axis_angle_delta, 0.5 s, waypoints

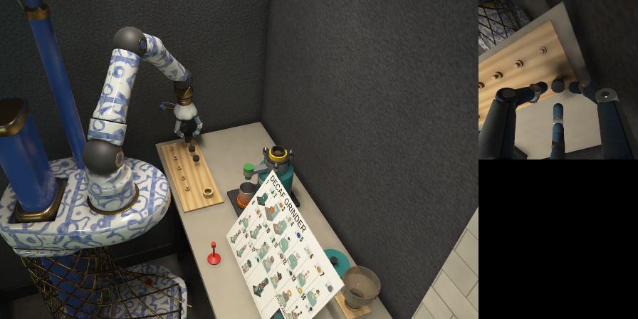R 275 419 882, 1 0 -100, 64 77 0, 40, tips 0 -28 146, 24 14 146, -24 14 147. Base. Camera 376 -935 1957, 6 74 -67, 100 -6 2

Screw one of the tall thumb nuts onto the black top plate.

position: 0.1 0.0 -2.8; gripper: 3.9; thumb: 0.0 0.0 0.0; index: 0.0 0.0 0.0; middle: -0.1 0.0 0.0
base: 0.0 0.0 0.0
